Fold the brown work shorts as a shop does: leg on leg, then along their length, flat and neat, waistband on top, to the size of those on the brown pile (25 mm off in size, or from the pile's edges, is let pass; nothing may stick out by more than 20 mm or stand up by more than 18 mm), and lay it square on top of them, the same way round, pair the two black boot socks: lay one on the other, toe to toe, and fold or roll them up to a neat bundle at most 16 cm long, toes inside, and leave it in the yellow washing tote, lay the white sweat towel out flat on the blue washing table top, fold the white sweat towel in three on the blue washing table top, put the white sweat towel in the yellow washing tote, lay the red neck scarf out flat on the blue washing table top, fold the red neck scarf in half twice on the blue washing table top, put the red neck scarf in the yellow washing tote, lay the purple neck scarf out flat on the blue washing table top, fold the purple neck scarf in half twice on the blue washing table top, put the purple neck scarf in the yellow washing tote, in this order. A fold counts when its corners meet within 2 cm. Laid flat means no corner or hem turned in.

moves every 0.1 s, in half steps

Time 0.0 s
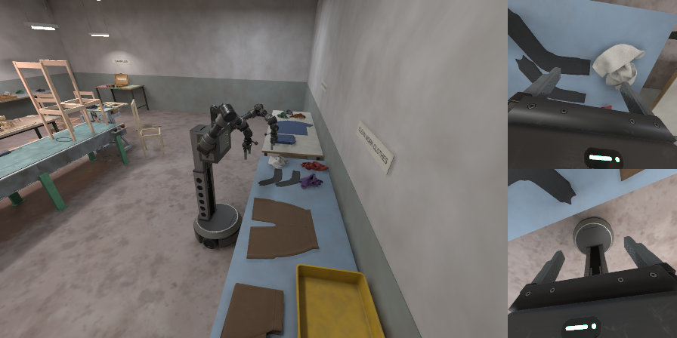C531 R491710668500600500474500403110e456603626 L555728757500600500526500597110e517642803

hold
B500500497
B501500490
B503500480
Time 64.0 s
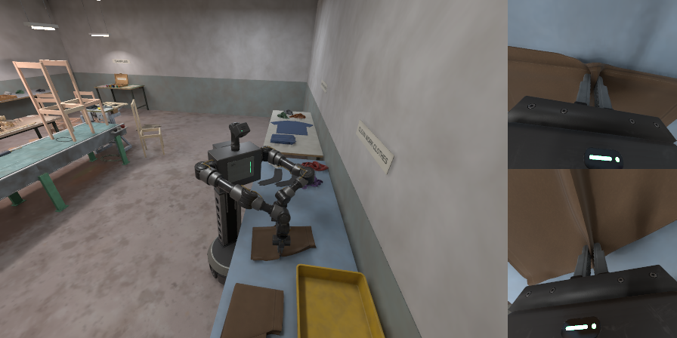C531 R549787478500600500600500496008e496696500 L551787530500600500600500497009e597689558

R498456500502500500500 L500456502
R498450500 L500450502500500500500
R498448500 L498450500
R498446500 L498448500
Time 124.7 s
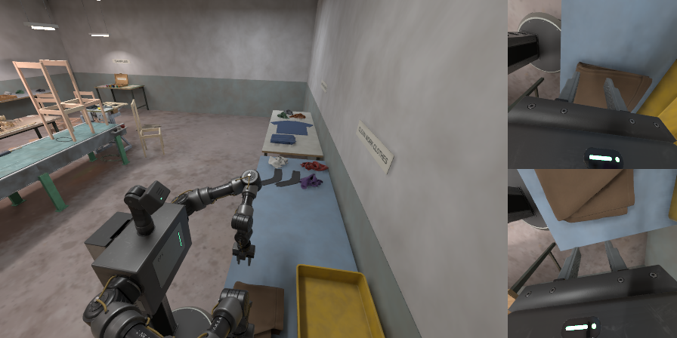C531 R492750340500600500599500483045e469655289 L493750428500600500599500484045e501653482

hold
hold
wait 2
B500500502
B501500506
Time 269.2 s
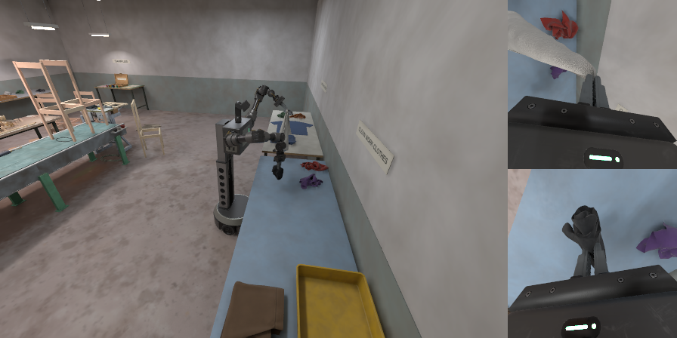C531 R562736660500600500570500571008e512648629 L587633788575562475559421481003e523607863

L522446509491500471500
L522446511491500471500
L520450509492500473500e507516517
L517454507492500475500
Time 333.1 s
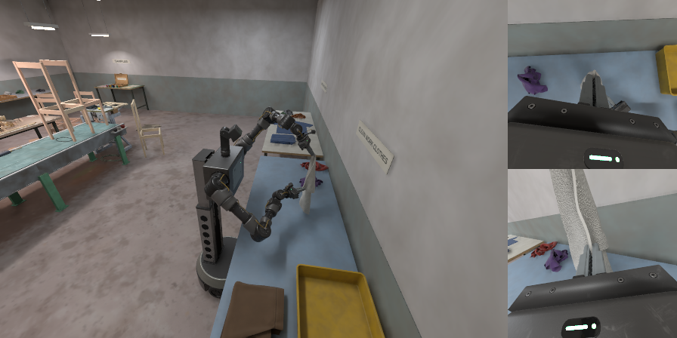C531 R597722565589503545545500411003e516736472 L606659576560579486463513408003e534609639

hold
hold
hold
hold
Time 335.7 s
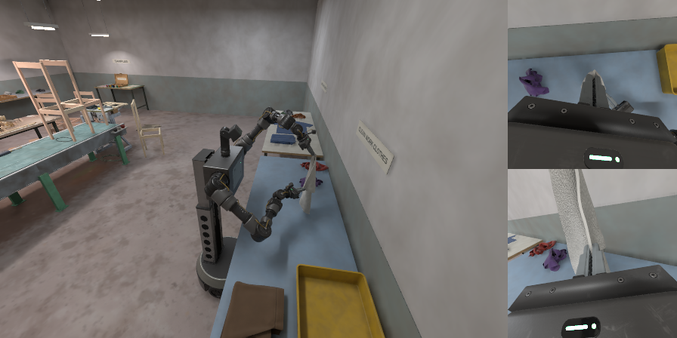C531 R598721563589505545546498411003e516734470 L607658576561578486460515409003e535609638

R508484472486496500500 L512490496503512493500
R511482466484496501500 L514490496505514491500
R514476459480496501500 L517488493506518489500
R513472453478496500500 L519488493508522489500
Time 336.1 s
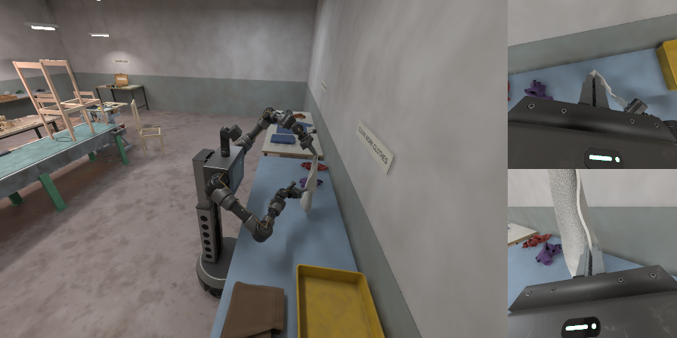C531 R600717556588510547548487413003e517725463 L611656575564575482452521415003e535610639

R514468449476496500500 L523488492508524489500
R516466449476496502500 L523490492510524486500
R516464449476496502500 L521492493510524486500
R516464447474496500500e500422464 L521492495508524487500
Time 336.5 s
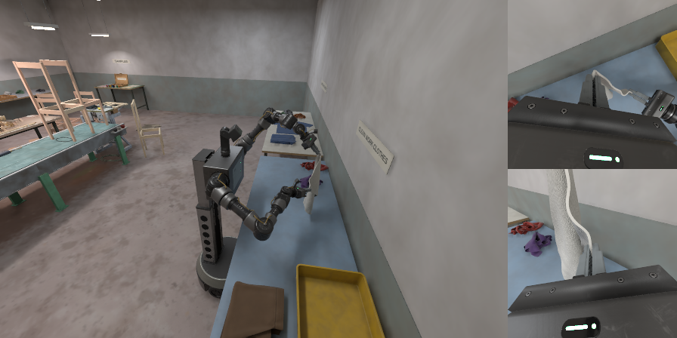C531 R603710545586519547550472418003e518711454 L615654573567570476440532426003e536611641

R516464447476496500500e496426464 L521492495508522489500
R514464449478496501500 L519492495508520489500
R514462449478496501500 L519494493508520489500e501502508
R514460447478496501500 L519496493508522489500
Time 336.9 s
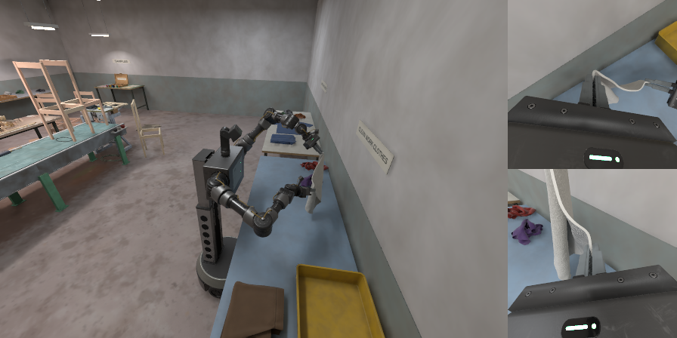C531 R606702534585526546553460425003e517696447 L620653572568566470433541438003e537612643

R514458449478496500500 L519496493508522489500
R514456451478496500500 L519496495508522489500
R515456455478496500500 L522496497508522487500
R517454457476496502500 L521496495508522487500
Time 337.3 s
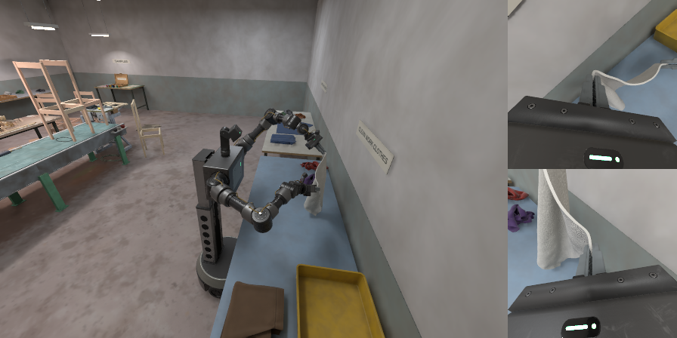C531 R609693524584533543555448434003e515685444 L624653570569563463428550452003e538613645

R520452458476496502500 L521498495508522489500
R520450458476496500500 L521500493508522489500
R518452461476498500500 L519504495508522489500
R520450462478498500500 L521504495508522487500
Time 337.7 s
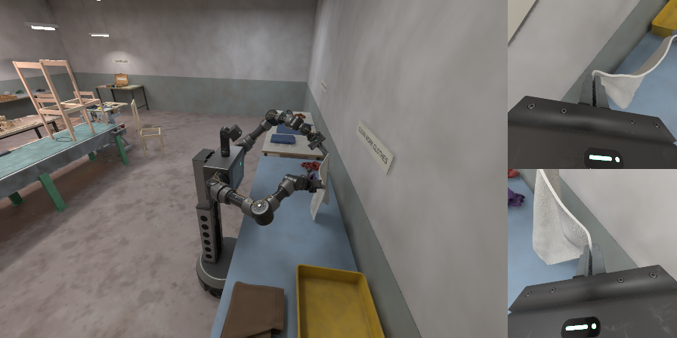C531 R613683515583541539556438445003e515673445 L629653569567559456426559467003e541616647

R521450466478496500500e500436514 L521504495508522487500
R523450468476496500500e503436520 L521506495508522489500
R524450470474496500500 L523506492508524489500
R524454474474496500500 L523506492510524486500
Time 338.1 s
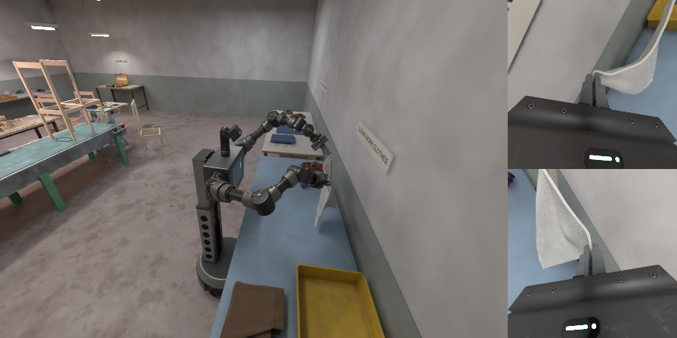C531 R618673509581547534558430459003e516661449 L633654567565557449428567483003e544619648

R527456479474496500500 L523510492510524486500
R527458481476496500500 L523510494508524487500
R526460484476496500500 L523508494508524487500e523528502
R524464484476498500500 L521510495508522487500e522528500
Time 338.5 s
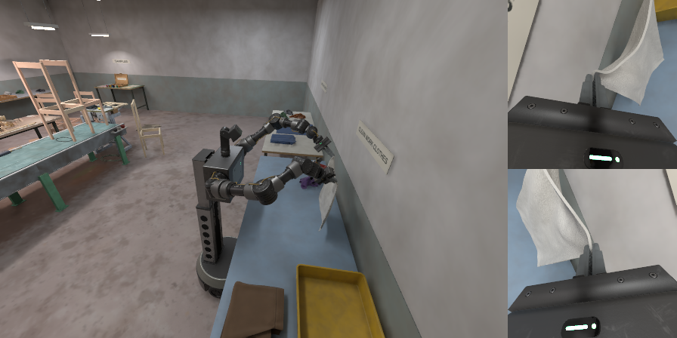C531 R624665505580553528559424473003e518651456 L638656566561554442433574499003e548623648

R520470487478498500500 L519510495508520489500
R518474489482498501500 L515508496507518491500
R515478492486498500500 L511506494505514493500
R511484494488498500500 L510506496505510493500
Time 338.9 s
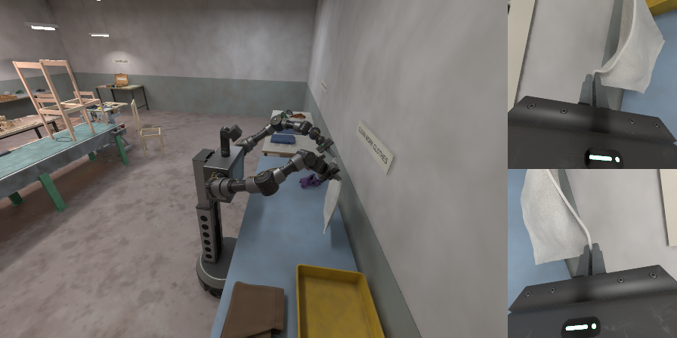C531 R628660503579556522560422484003e520644465 L642658565557553437438578510003e550627648

R508490497492498499500 L508504499503508495500
R504494497494500499500 L504502499502506498500
R502496498
hold
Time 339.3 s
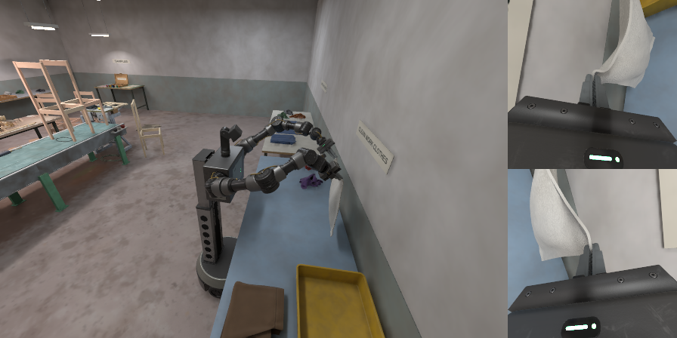C531 R629659502580557520560421487003e520642467 L642659565556553436440579513003e551628647

hold
hold
hold
hold
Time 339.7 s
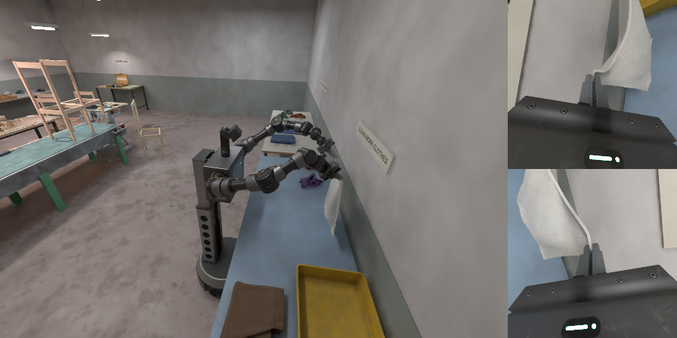C531 R629659502580557520560421487003e520642467 L642659565556553436440579513003e551628647

hold
hold
R498504500 L498502500
R498508500 L498508500
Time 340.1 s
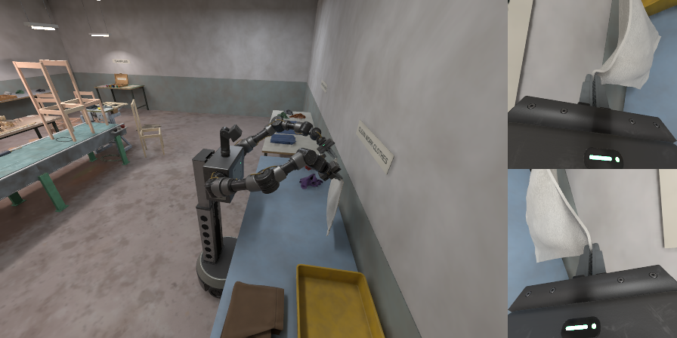C531 R628659502580557520560421487003e520642467 L642659565556553436440579513003e551628647

R498516498500500502500 L498516500
R498524498 L498526502502500502500
R496536499500498502500 L498536502
R494544499501498504500 L496542503501500504500
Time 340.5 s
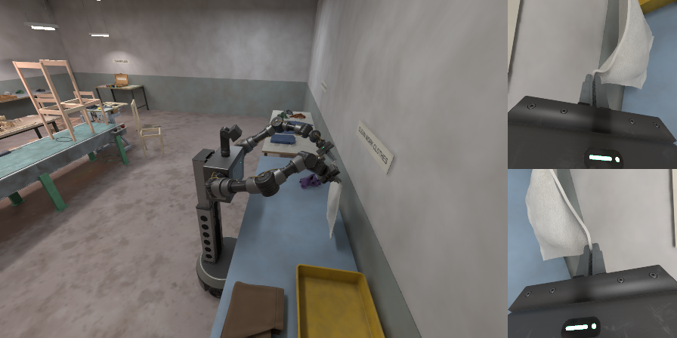C531 R628665502579558521561422487003e521645465 L642665565555554437439578514003e552630648

R489552498501500504500 L490552504501500504500
R484560501501500506500 L485560506501500506500
R474564502501500506500 L473564510501500506500
R464562506501500508500 L465562510501502506500e508526537
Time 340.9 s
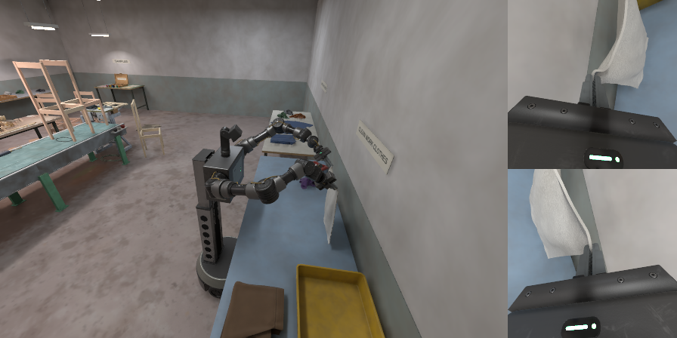C531 R624678502576561521564425486003e520651459 L638677567553557437436576514003e554633653

R459558507501500508500 L459558511503502508500e506526538
R455556509501498508500e484522466 L455556511503500508500e503520534
R453558510501498506500 L453554512501500508500e499512533
R451556508503500506500 L451556512501500508500
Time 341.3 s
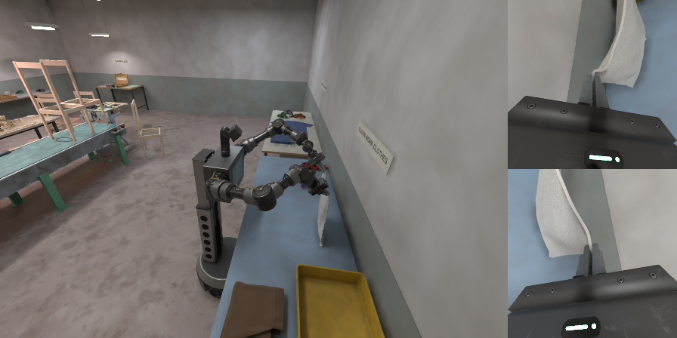C531 R615690504574564522567428485003e517657452 L629689569550560438432572515003e555638660

R451554508503500508500 L451554512503500506500
R449552510501500508500 L451554512503500506500
R449552512501500508500 L449552512501502508500
R447552512501500508500 L447552512501502508500
